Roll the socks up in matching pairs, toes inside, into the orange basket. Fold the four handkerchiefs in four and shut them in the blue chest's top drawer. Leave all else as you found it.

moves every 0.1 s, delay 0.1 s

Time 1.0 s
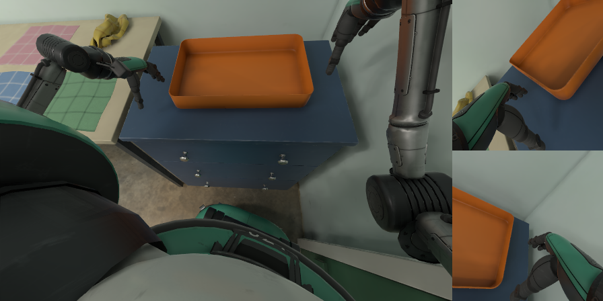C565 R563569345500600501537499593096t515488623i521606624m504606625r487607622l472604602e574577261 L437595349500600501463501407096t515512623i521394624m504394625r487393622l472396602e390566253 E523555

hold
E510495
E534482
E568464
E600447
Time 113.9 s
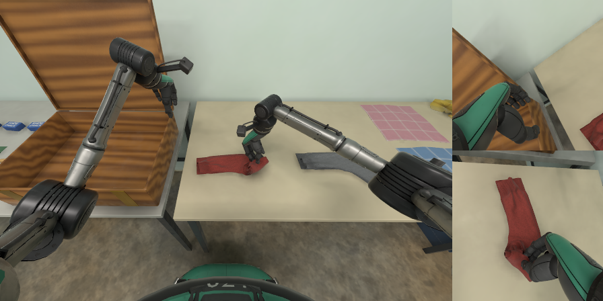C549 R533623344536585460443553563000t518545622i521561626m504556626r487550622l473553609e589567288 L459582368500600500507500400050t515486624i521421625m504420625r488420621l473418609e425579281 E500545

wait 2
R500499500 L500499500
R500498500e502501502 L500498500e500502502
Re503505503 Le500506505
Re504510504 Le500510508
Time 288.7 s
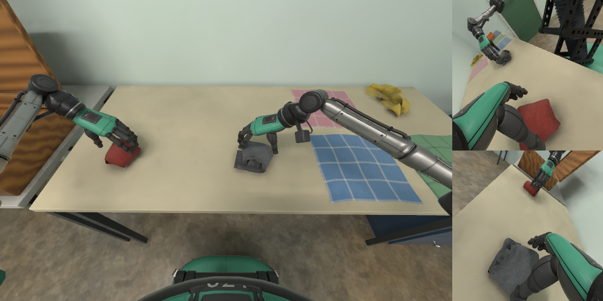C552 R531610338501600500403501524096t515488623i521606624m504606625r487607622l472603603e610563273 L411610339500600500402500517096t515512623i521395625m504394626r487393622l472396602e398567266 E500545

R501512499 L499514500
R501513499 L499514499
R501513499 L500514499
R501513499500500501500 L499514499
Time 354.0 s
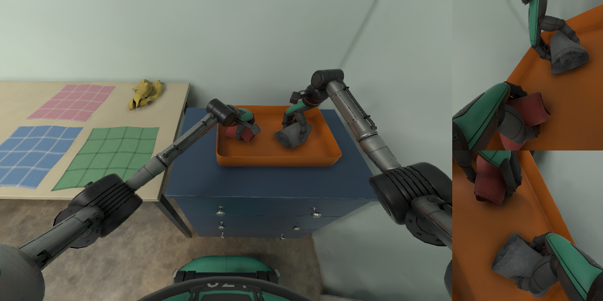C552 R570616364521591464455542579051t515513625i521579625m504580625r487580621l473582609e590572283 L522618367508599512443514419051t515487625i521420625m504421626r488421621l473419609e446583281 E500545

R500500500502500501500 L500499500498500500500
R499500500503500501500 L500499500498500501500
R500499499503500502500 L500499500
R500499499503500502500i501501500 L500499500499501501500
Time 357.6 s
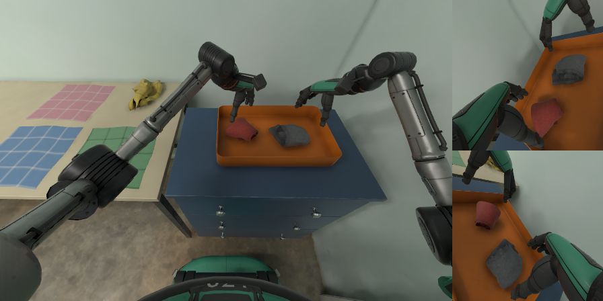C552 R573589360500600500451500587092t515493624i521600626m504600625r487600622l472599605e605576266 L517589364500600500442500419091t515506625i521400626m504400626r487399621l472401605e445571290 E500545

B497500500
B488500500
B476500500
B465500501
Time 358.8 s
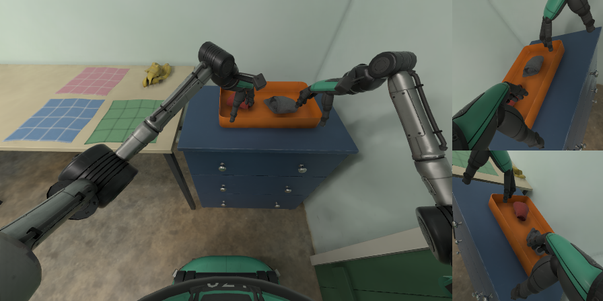C552 R573589360500600500451500587092t515493624i521600626m504600625r487600622l472599605e605576266 L517589364500600500442500419091t515506625i521400626m504400626r487399621l472401605e445571291 E500545

B447500501
B456500501
B466500500
B478500500
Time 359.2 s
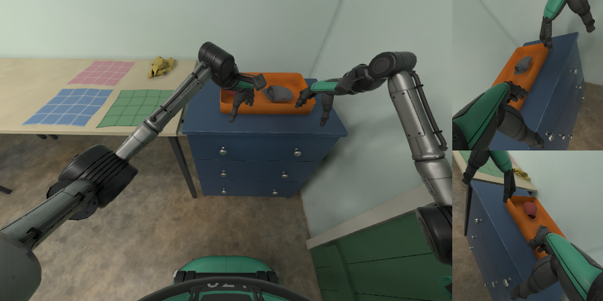C552 R574589360500600501451499587092t515493624i521600626m504600625r487600622l472599605e605577269 L517589365500600500442500419091t515506625i521400626m504400626r487399621l472401605e445571293 E500545

B490500500
hold
hold
hold
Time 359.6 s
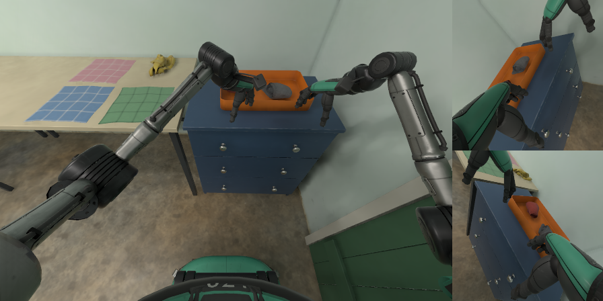C552 R574589360500600500451500587092t515493624i521600626m504600625r487601622l472599605e605576266 L517590364500600500442500419091t515506625i521400626m504400626r487399621l472401605e445571290 E500545

hold
hold
hold
hold
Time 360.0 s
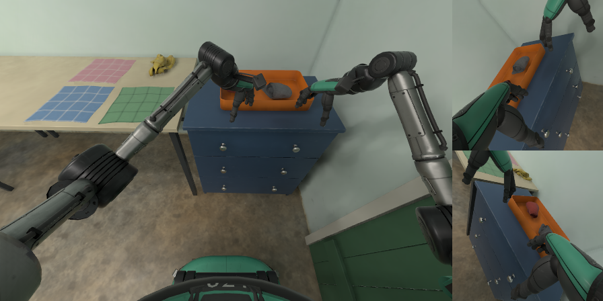C552 R574589360500600500451500587092t515493624i521600626m504600625r487601622l472599605e605576266 L517589364500600500442500419091t515506625i521400626m504400626r487399621l472401605e445571291 E500545

R502504500500506502500t500503500i500499500m500498500r500498500l500498501
R503506499500513504500t500508500i500493500m500492500r500493500l500495502
R503508498500516505500m500499500r500495500l500498501
R503508498500516505500t500512501i500495500m500497500r500495500l500498501
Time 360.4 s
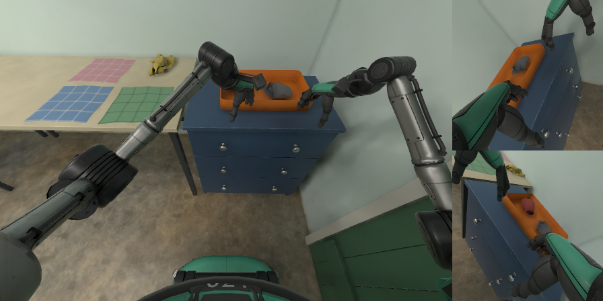C552 R574590360497600500459499591085t515497625i521597626m504597625r487598622l472596606e605578264 L517589364500600500442500419091t515506625i521400626m504400626r487399621l472401605e445571290 E500545

R504509498500515505500t500501500i500501500m500498500r500498500l500497501
R503509498500515504500t500502500i500497500m500495500r500495500
R503508498500516504500m500495500l500498501
R503508498500516505500m500496500
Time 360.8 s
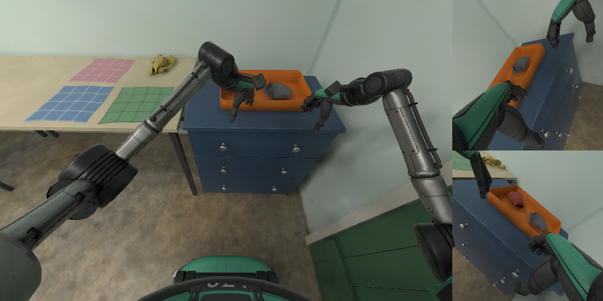C552 R575594359490599502481496598075t515503625i521593626m504594625r487592622l472592608e604581260 L517589364500600500442500419091t515506625i521400626m504400626r487399621l472401605e445571291 E500545

R503509498500515505500t500509500i500497500
R503508498500515504500t501525498i500489500m500494499
R504508498500516504500t500501500i500499500m500498500
R503509498500516505500t499490500i500503500m500501500
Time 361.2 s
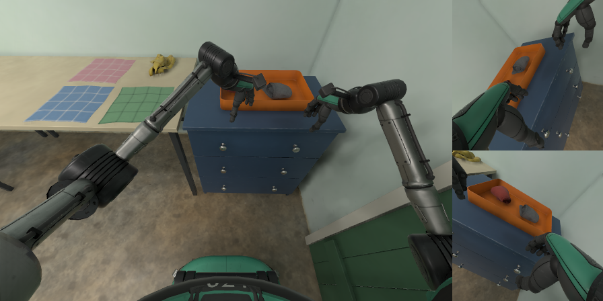C552 R577598358483598505507496600051t516519624i521584626m504587625r487590622l472592608e602585256 L517589364500600500442500419091t515506625i521400626m504400626r487399621l472401605e445571291 E500545

R503509498500515505500t499485500
R503509498500515505500
R503508498500516504500
R503509498500516504500
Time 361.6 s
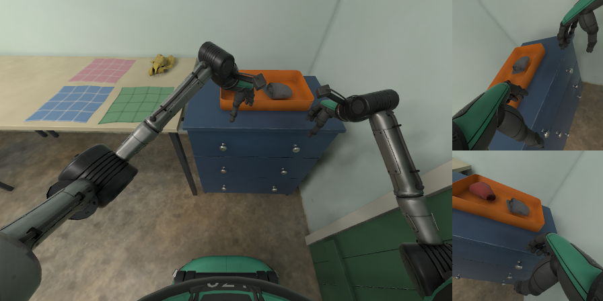C552 R578602358477597510530497595069t515505624i521589626m504589625r487590622l472592608e599589253 L517589364500600500442500419091t515506625i521400626m504400626r487399621l472401605e445571291 E500545

R503509498500515504500
R503510498500515505500t500503500m500497500r500497500l500497501
R503512499503515504500t500505500i500497499m500495500r500495500l500495501
R504516501505515503500t500505500r500495500l500495501
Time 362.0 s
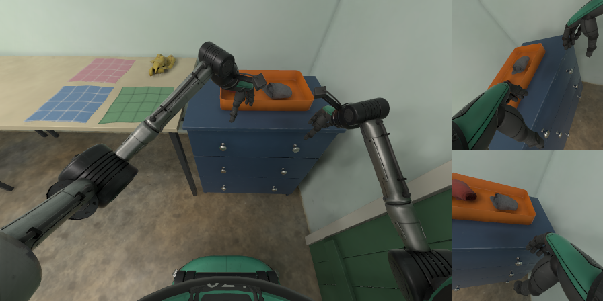C552 R579606358473595516551500586067t515506624i521589626m504588625r487588622l472590609e595592251 L517589364500600500442500419091t515506625i521400626m504400626r487399621l472401605e445571291 E500545

R504518502506516503500t500504500i500496500m500496500r500496500l500496500
R504518501505516503500t500504500m500499500
R503518501505515503500t501512499i500493500m500497500
R503518502506515503500t500502500i500499500m500499500
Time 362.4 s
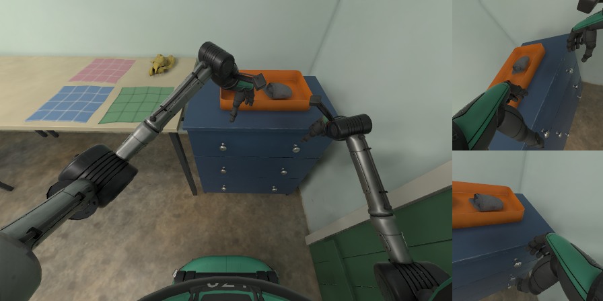C552 R581613359474592530570497572057t515512624i521584626m505583625r487583622l473584609e589597246 L517589364500600500442500419091t515506625i521400626m504400626r487399621l472401605e445571291 E500545

R504519502506516502500t500497500i501500500
R504518502506516502500i500501500
R503519501506515503500
R503519501506515503500
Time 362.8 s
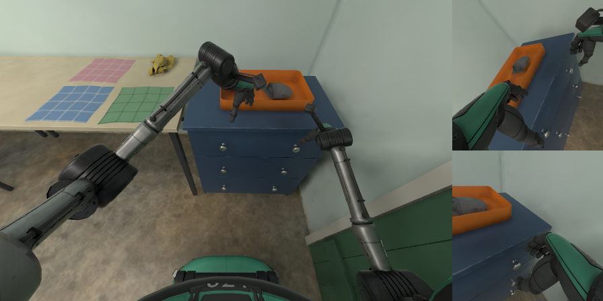C552 R583621360478588543584494554055t515512624i521582625m505582625r487583622l472584609e581600243 L517589364500600500442500419091t515506625i521400626m504400626r487399621l472401605e445571291 E500545

R503518502506516503500e488503499
R503518503506516503500e496501501
R504518502506516503500e498500503
R504518502505516503500e498500504
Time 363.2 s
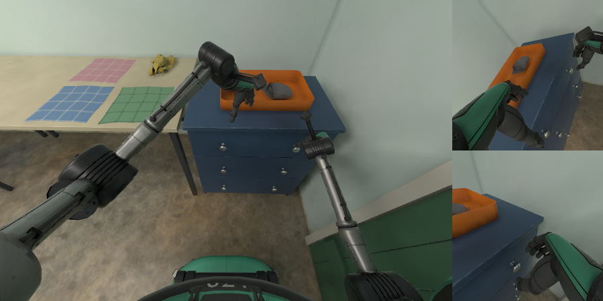C552 R585628362484583553593495535056t515511624i521582625m505582625r487583622l472584609e576602242 L517589364500600500442500419091t515506625i521400626m504400626r487399621l472401605e445571291 E500545

R504518502506515503500e498499506
R503519502506515503500e498499508
R503518502506516503500e498498510
R503518503505515503500e498497513
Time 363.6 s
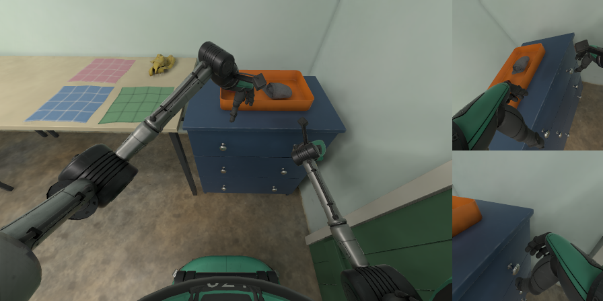C552 R587636363495577564599498510056t515511624i521582625m505582625r487583622l472584609e575602244 L517589364500600500442500419091t515506625i521400626m504400626r487399621l472401605e445571291 E500545

R502518509503509502500e497496515
R501519514e496496518
R501519516e499494520
R501518515e503492521
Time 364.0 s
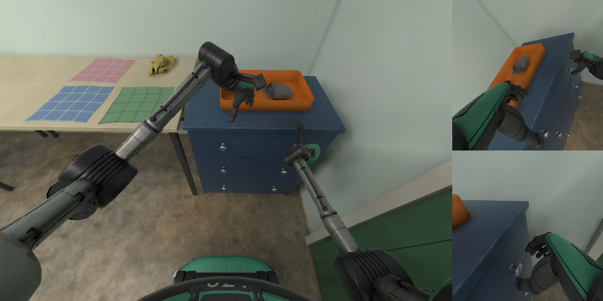C552 R588644368501574567600500499056t515511624i521582625m505582625r487583622l472584609e574600251 L517589364500600500442500419091t515506625i521400626m504400626r487399621l472401605e445571291 E500545

R501510510e504494514
hold
R500500500500500500500
R500499499
R500500500t500502500i500498500m499498500r500498500l500498500
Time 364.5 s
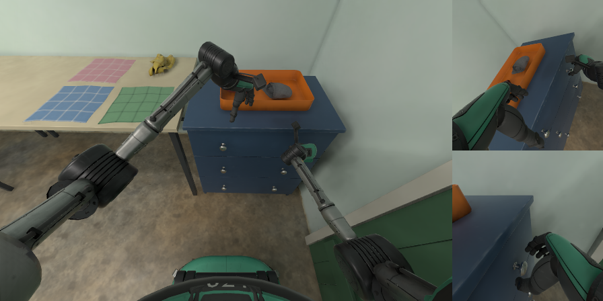C552 R588648371501574567600500499056t515511624i521582625m505582625r487583622l472584609e575598256 L517590364500600500442500419091t515506625i521400626m504400626r487399621l472401605e445571291 E500545

R500502501t500505500m500499500
R500503503t500502500m500498500l500499500
R500503504m500499500
R500503504
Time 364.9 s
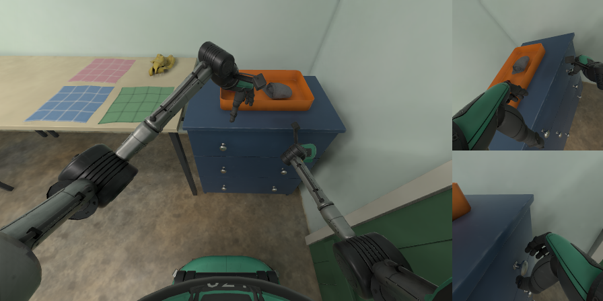C552 R588649372501574567600500499051t515514624i521580625m504581625r487581622l472583609e574598257 L517589364500600500442500419091t515506625i521400626m504400626r487399621l472401605e445571291 E500545

R500504503t500499500
R500505503
R500504504
R500503504500501500500
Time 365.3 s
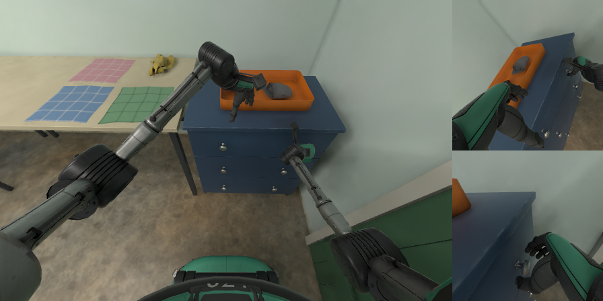C552 R588651374501574567600500499052t515513624i521580625m504580625r487581622l472583609e574597259 L517589364500600500442500419091t515506625i521400626m504400626r487399621l472401605e445571291 E500545

R500504504
R501505503
R501503503
hold
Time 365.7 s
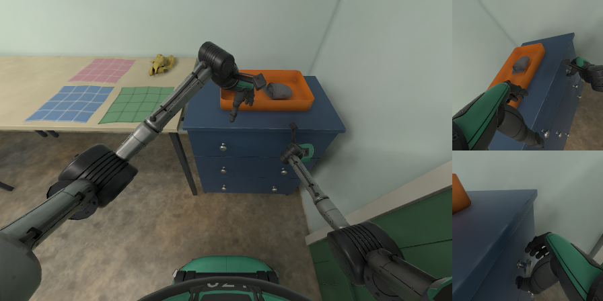C552 R588653375501574567600500498052t515513624i521580625m504580625r487581622l472583609e572596262 L517589364500600500442500419091t515506625i521400626m504400626r487399621l472401605e445571291 E500545

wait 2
Rt500505500i500495500m500495500r500495500l500496500
hold
Rt500505500i500495500m500495500r500495500l500496500
Rt500504500i500495500m500495500r500495500l500496500
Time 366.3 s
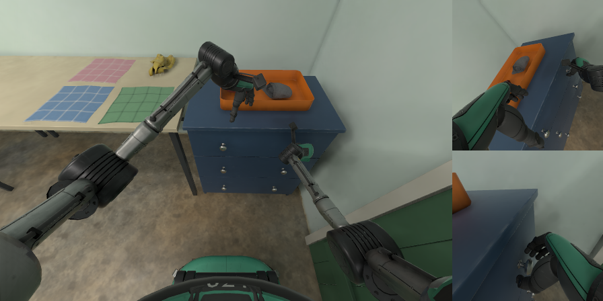C552 R588653376501574567600500498045t515517624i521577625m504577625r487577622l472579609e572596263 L517589364500600500442500419091t515506625i521400626m504400626r487399621l472401605e445571291 E500545

Rt500504500i500495500m500495500r500495500l500496500
Rt500504500i500495500m500495500r500495500l500496500
Rt500504500i500495500m500495500r500495500l500495500
Rt500504500i500495500m500495500r500495500l500495500
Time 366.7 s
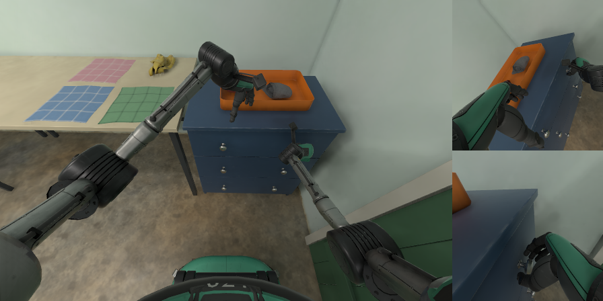C552 R588653376501574567600500498035t515521624i521571625m504571625r487572622l472575609e572596263 L517589364500600500442500419091t515506625i521400626m504400626r487399621l472401605e445571291 E500545

Rt500504500i500495500m500500499r500495500l500495500
Rt500499500i500495500m500501500r500495500l500495500
Rt500499500i500495500r500494500l500495500
Ri500495500r500494500l500494500
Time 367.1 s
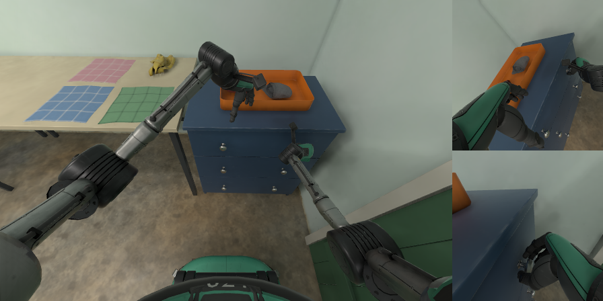C552 R588653376501574567600500498028t515524625i521565625m504569625r487566622l472569609e572596262 L517589364500600500442500419091t515506625i521400626m504400626r487399621l472401605e445571291 E500545

Ri500495500r500494500l500494500
Ri500494500r500494500l500494500
Ri500494500r500494500l501494500
Ri500493500r500499499l501494500
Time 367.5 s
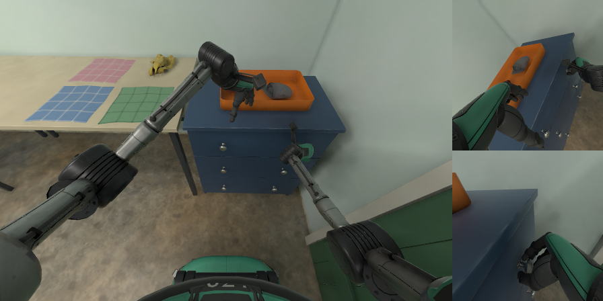C552 R588653376501574567600500498026t515523625i521559626m504570626r487558622l472561609e572596263 L517589364500600500442500419091t515506625i521400626m504400626r487399621l472401605e445571291 E500545

Rt500503500i500496499m500499500r501499499l500499500
Rt501516497i500491496m500495499r501498499
Rt502527492i499486493m500492497r501496498
Rt503533488i498483492m500490497r501494498
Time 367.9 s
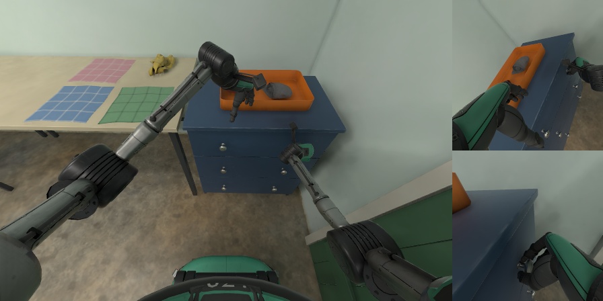C552 R588653376501574567600500498022t515525625i521554626m504569626r487558622l472557609e572596263 L517589364500600500442500419091t515506625i521400626m504400626r487399621l472401605e445571291 E500545

Rt500528489i499487494m501490496r501493497
Rt498522491i500486494m501490497r501495498l500499500
R498500498r502495498l500498500
Rt496518492i497486494m500490497l500497500
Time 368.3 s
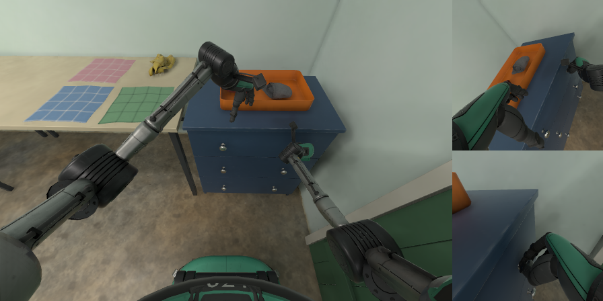C552 R588653376502575566600500498003t523540621i522550624m504567625r487557622l472557609e572595263 L517589364500600500442500419091t515506625i521400626m504400626r487399621l472401605e445571290 E500545

Rt496519492i496485494m500489497
Rt495520491l501498500
Rt495522490i495486494m500488496l501498500
Ri495485493l500498500
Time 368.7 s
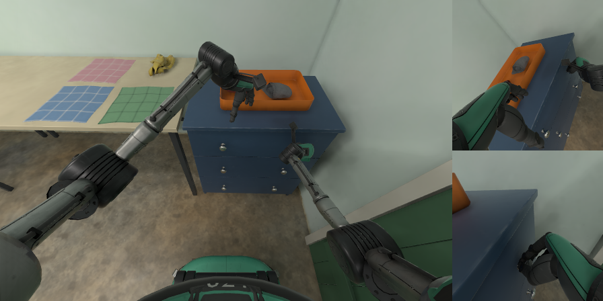C552 R588653376502575567600500498003t524539622i524548624m504566626r487557622l472554610e572596263 L517589364500600500442500419091t515506625i521400626m504400626r487399621l472401605e445571291 E500545

Rl500498500
Rt496522490i497483492
Rt496523490m501487496l500498500
hold
Ri497482491
hold
Rm500487495
hold
